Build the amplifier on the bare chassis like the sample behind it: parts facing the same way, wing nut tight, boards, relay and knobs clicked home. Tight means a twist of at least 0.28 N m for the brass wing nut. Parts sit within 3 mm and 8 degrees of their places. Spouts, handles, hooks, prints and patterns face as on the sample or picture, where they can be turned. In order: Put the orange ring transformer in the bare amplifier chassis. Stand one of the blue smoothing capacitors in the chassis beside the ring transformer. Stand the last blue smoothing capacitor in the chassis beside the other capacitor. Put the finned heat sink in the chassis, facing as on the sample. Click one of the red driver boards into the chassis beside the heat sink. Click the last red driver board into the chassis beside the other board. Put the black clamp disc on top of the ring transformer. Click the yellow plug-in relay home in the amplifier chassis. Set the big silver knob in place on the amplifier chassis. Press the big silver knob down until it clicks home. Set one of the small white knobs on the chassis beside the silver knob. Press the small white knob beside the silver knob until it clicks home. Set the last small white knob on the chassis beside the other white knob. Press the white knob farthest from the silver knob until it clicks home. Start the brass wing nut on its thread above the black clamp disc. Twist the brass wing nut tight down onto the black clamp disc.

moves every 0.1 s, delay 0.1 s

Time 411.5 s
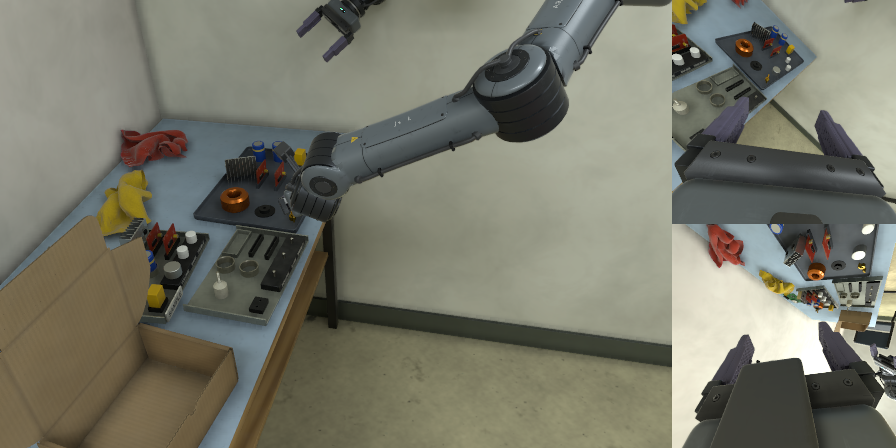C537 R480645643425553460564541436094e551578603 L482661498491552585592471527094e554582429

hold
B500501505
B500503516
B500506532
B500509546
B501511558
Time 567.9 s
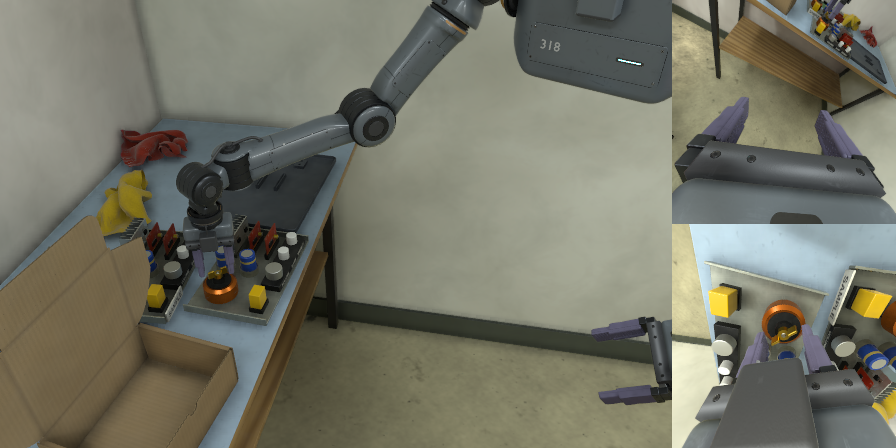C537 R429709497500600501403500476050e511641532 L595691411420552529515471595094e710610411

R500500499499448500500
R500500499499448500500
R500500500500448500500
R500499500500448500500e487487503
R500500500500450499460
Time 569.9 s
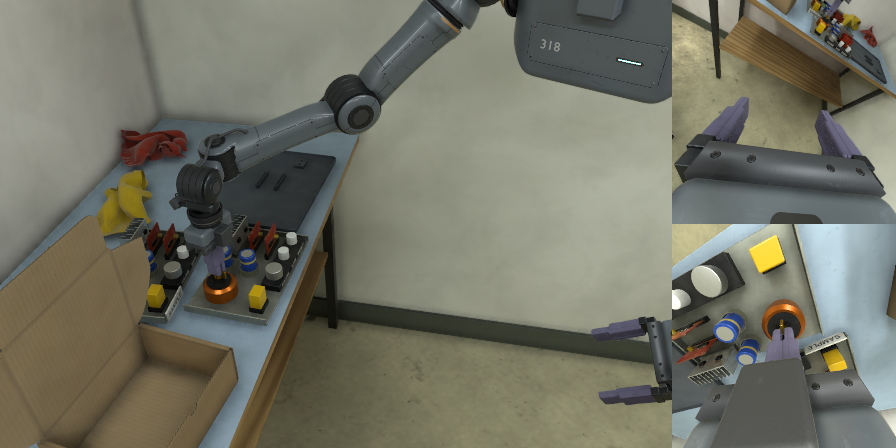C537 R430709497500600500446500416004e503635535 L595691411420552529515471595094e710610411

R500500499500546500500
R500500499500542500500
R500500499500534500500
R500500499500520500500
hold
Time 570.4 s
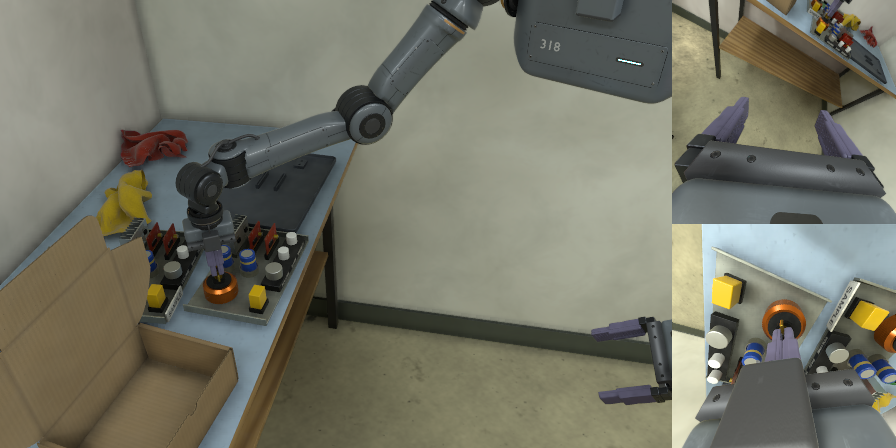C537 R430709497500600500403500475004e509640533 L595691411420552529515471595094e710610411

hold
hold
hold
R500500499500513500500
R500500499500528500500
R499500499500537500500
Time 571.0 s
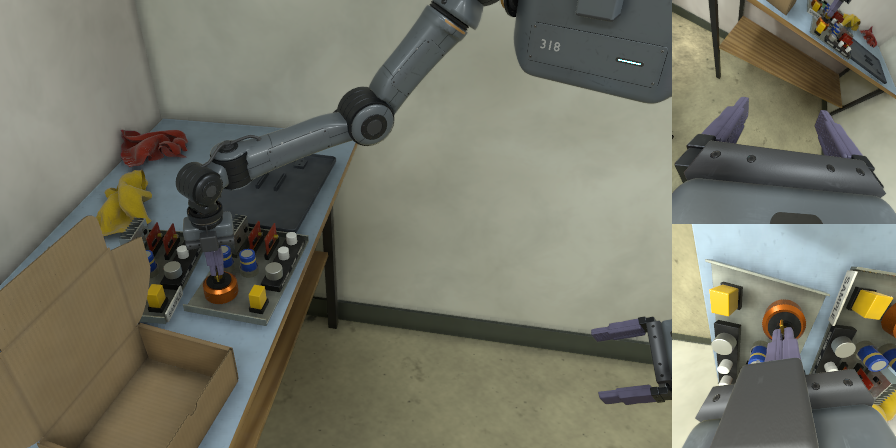C537 R430709497500600500400500491004e510640532 L595691412420552529515471594094e710610411

R499500499500541500500
R499500499500539500500
R499500499500533500500
R499500499500519500500
R499500499500507500500
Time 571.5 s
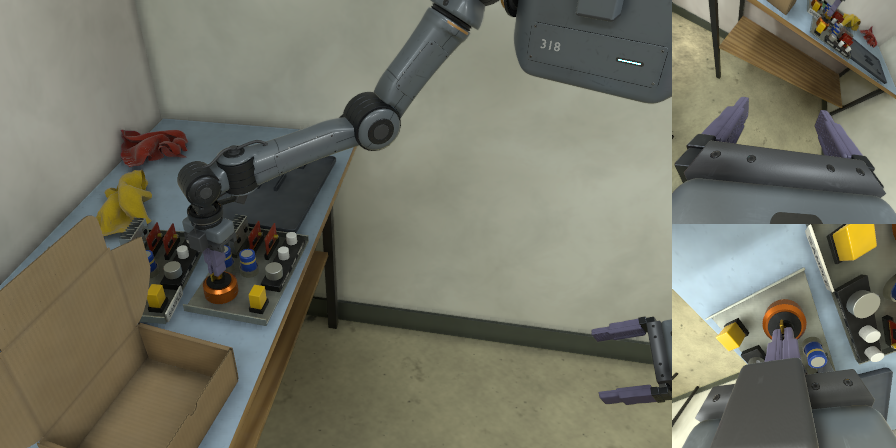C537 R430709497500600500416500554004e513642530 L596691412420552529515471595094e710610411

hold
hold
R499500499500513500500
R499500499500527500500
R499500499500536500500
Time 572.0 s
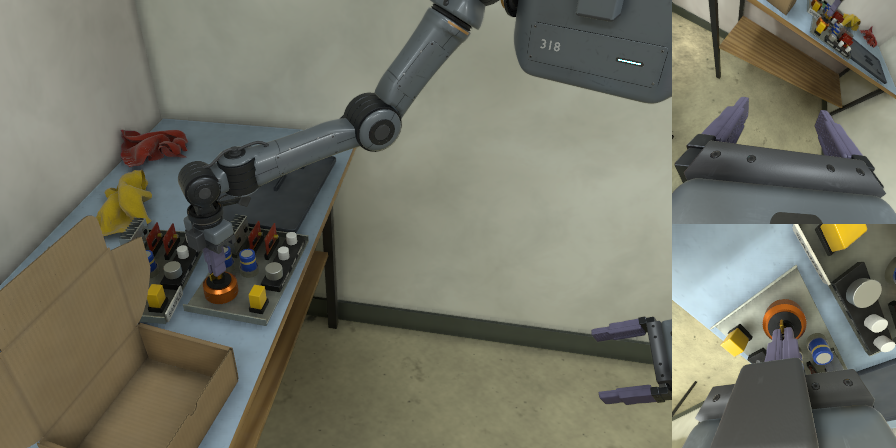C537 R430709497500600500425500566004e513642529 L596691412420552529515471595094e710610411

R499500499500540500500
R499500499500537500500
R499500499500531500500
R499500500500519500500
R499500500500507500500
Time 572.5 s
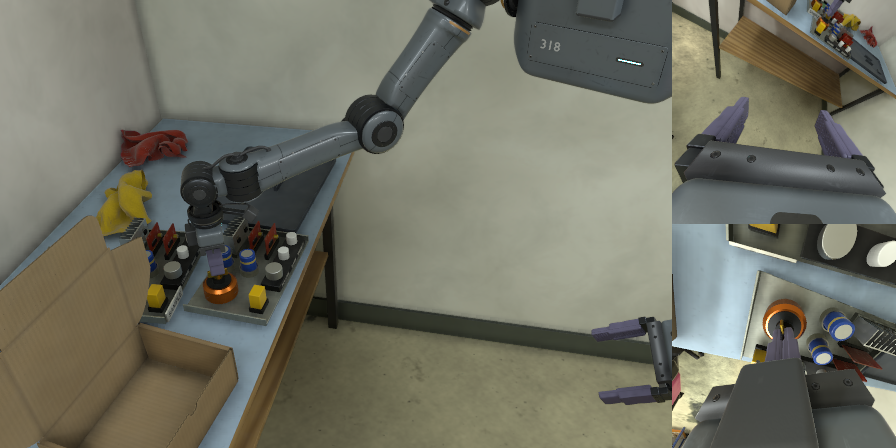C537 R430709497500600500479500598004e514642527 L595691411420552529515471595094e710610411

hold
hold
R499500500500514500500
R499500500500528500500e497494491
R499500500500537500500
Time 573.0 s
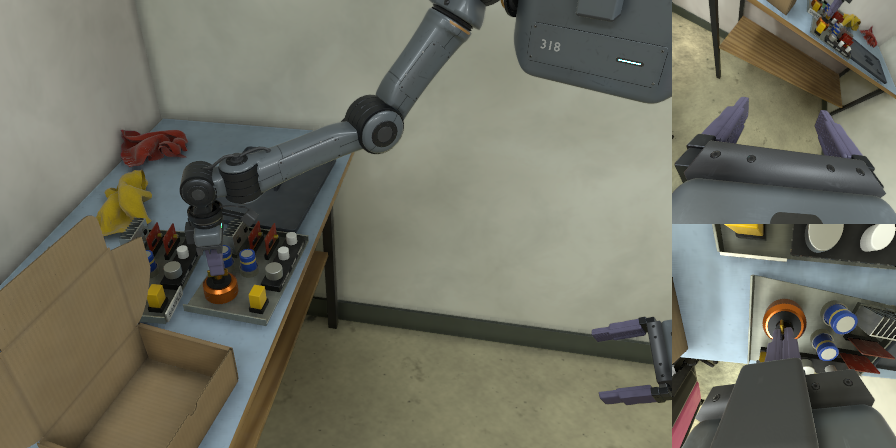C537 R430709497500600500496500600004e514641526 L596691411420552529515471595094e710610411

R499500500500541500500
R499500500500539500500
R499500500500533500500
R499500500500519500500
R499499500500507500500
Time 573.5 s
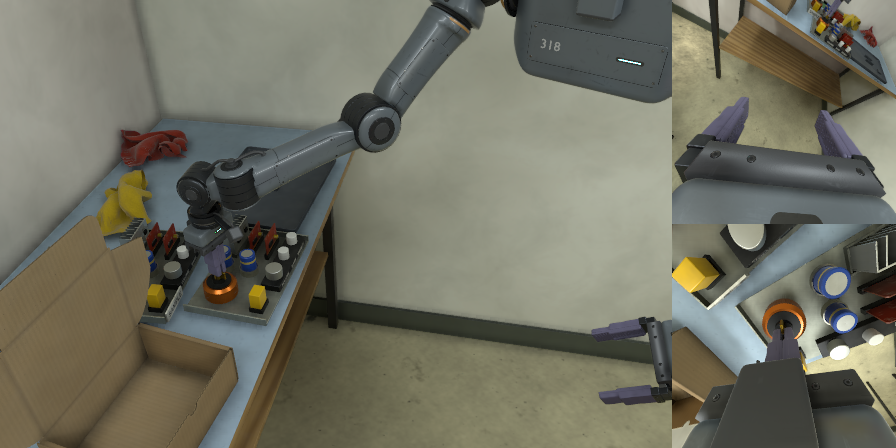C537 R430709497500600500558500582004e512637520 L595691411420552529515471595094e710610411

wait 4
R498499500
R498498500
hold
hold
R498498500500513500500
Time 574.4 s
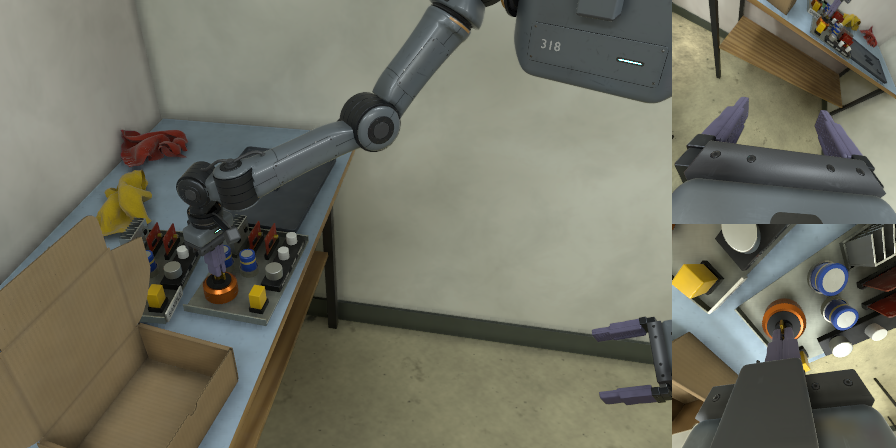C537 R430709497500600500560500580004e511637520 L596691411420552529515471595094e710610411

R498498500500528500500
R498498500500537500500
R498498500500541500500
R498498500500539500500
R498498500500533501500
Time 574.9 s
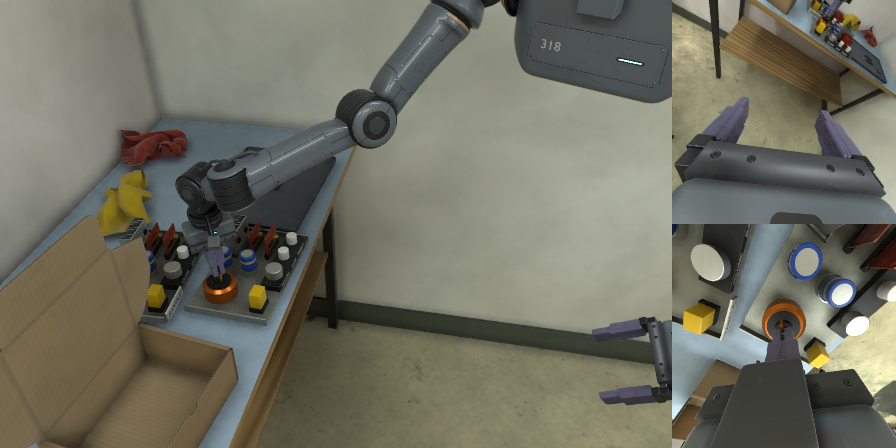C537 R430709496500600500591500541004e509632516 L596691411420552529515471595094e710610411

R498498500500519501500
hold
R498498500500501500500
hold
hold
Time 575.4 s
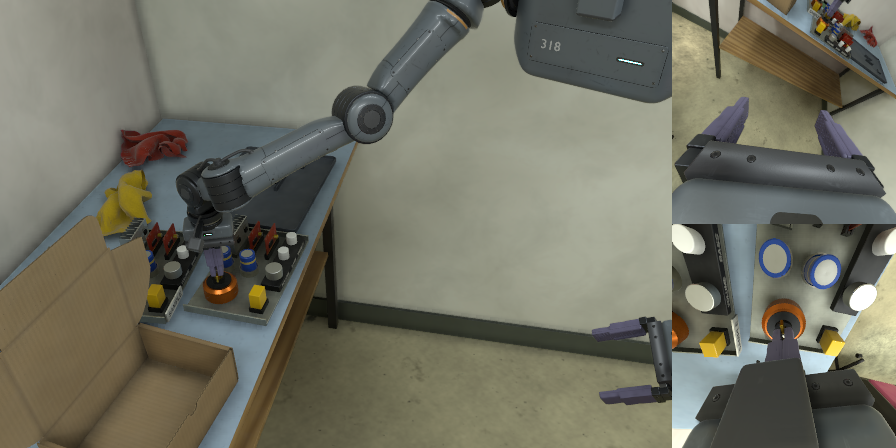C537 R430709496500600500599500511004e507629514 L596691411420552529515471595094e710610411

R498498501500514500500
R498498501500528500500
R498498500500537501500
R498498500500541501500
R498498500500539500500
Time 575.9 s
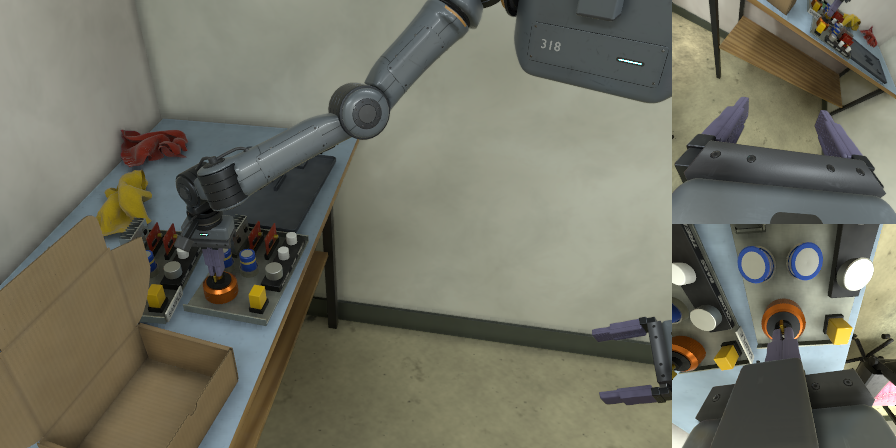C537 R430709496500600500597500477004e506626512 L596691411420552529515471595094e710610411

R498498500500534500500
R499498500500521500500
R499498500500509500500
hold
hold
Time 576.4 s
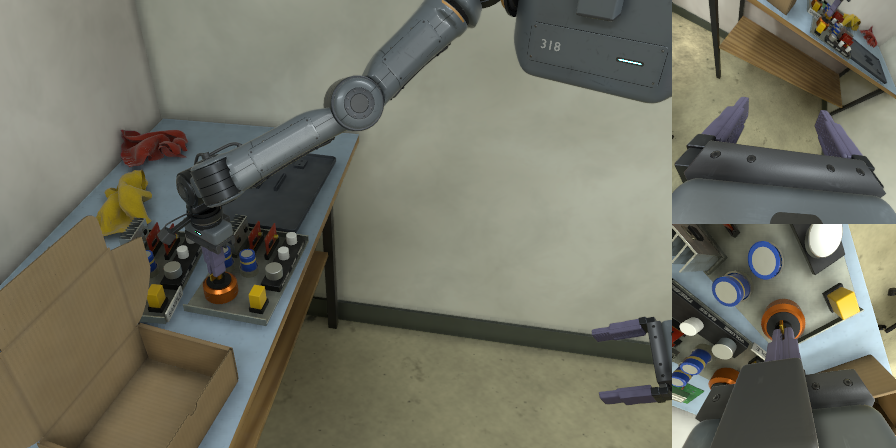C537 R430709497500600500578499437004e503622511 L596691411420552529515471595094e710610411

R499498500500503500518
hold
hold
hold
R500500500
hold
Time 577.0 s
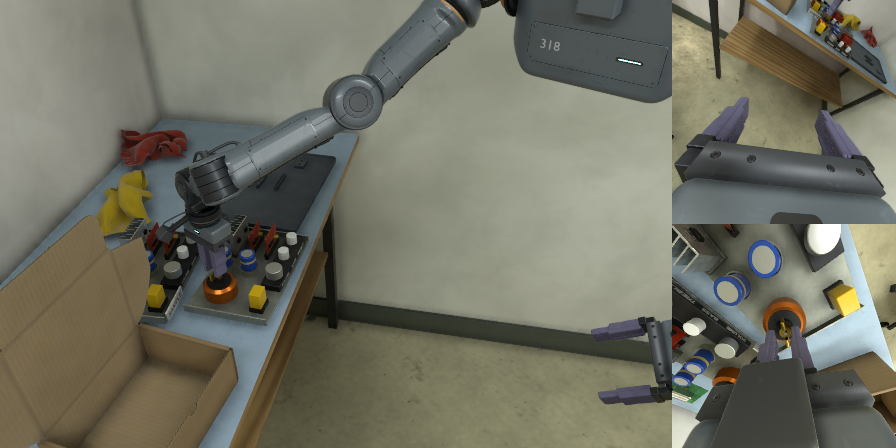C537 R429709497500600500576500435022e503622511 L595691411420552529515471595094e710610411

R501498500
R500492500
R500487500500499503500
R500483500498499507500
R505483501497496510500
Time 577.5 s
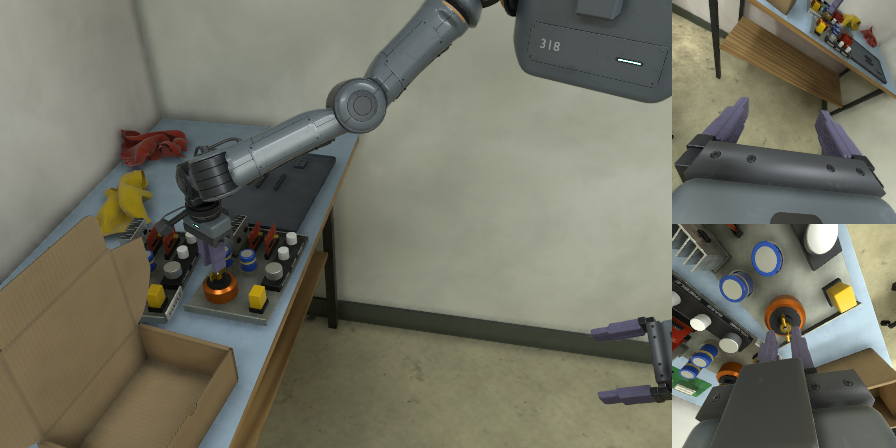C537 R429704497497600499576502435022e505623509 L595691411420552529515471595094e710610411

R507481504498492512500
R508483504500488511540e531529502
R509487504501485509540
R510491504503484507540
R510494504504484505540
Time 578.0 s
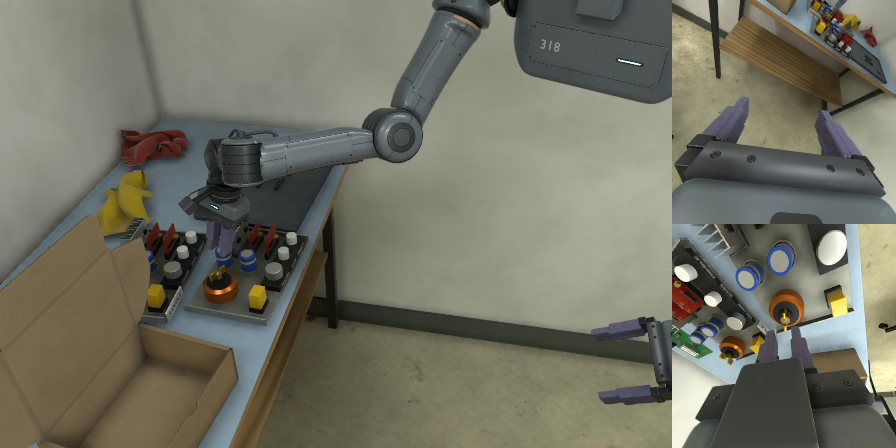C537 R433696498478597495586517452023e521638508 L595691411420552529515471594094e710610411

R509496504504483504540
R509497505504483504540
R509497504504484505535
R510497503503484505500
R509497504503484505500e516515518
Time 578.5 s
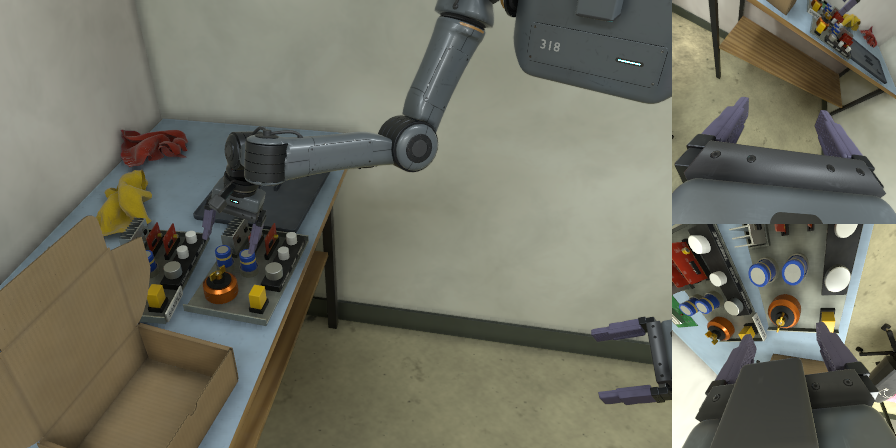C537 R438693500471596494594527482094e529646513 L595691411420552529515471595094e710610411

R509497505503483505500e517517523
R509497504502483506500e520516521
R509497503501484506500
R509497502501486505500
R507497502501488504500
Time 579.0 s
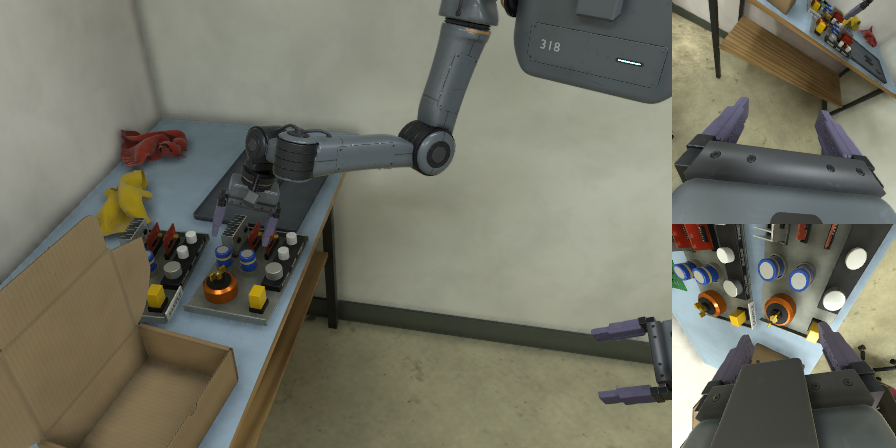C537 R444692502464593488592537513094e539654523 L595691412420552529515471594094e710610411

R504498502500492503500
hold
hold
hold
hold
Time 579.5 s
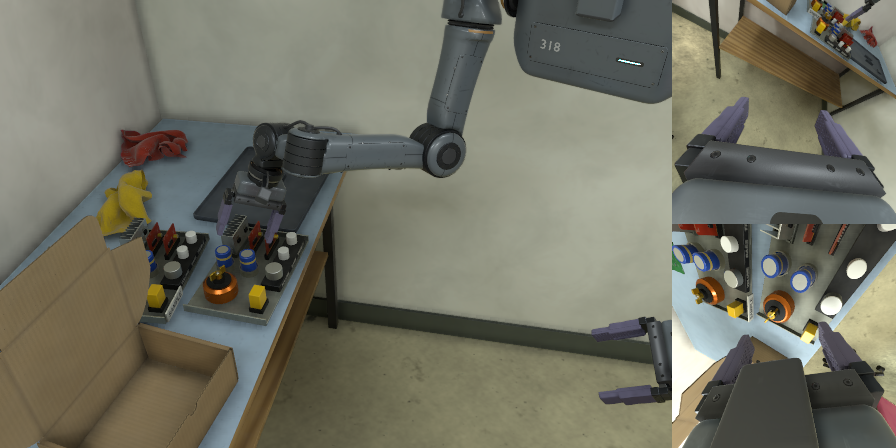C537 R445691503462591485589540522094e545656523 L595691411420552529515471595094e710610411

hold
hold
R501501499
hold
hold
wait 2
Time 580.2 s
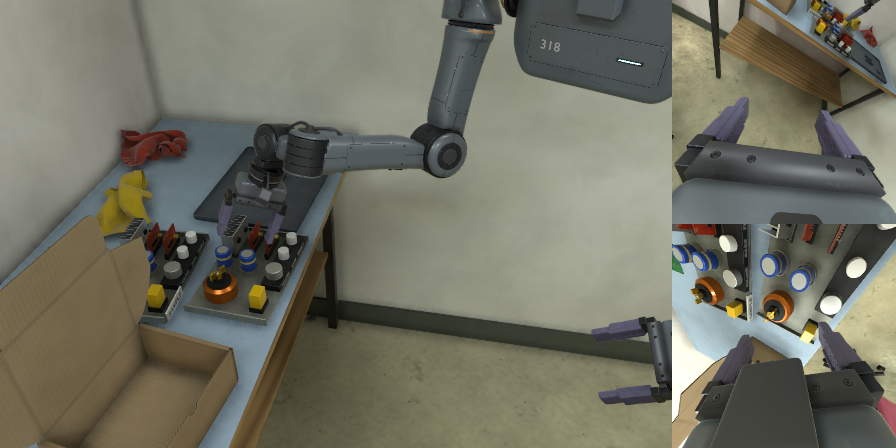C537 R445691503462591485589540521094e545656523 L595691411420552529515471595094e710610411

hold
hold
hold
hold
hold
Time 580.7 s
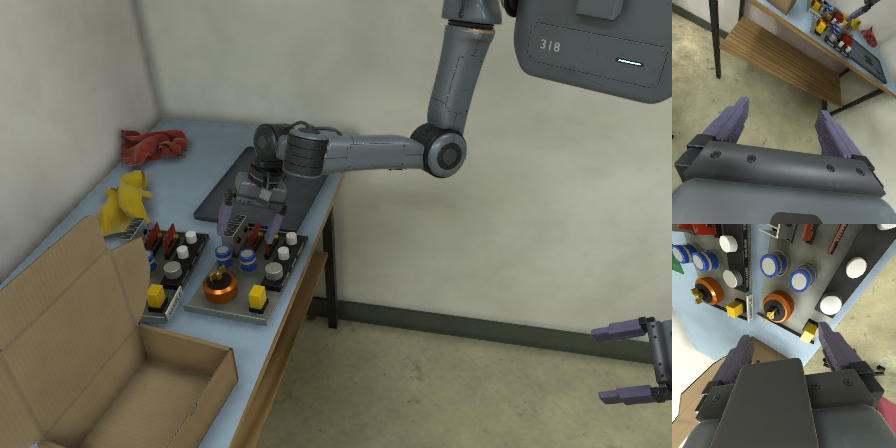C537 R445691503462591485589540521094e545656523 L595691411420552529515471595094e710610411

done
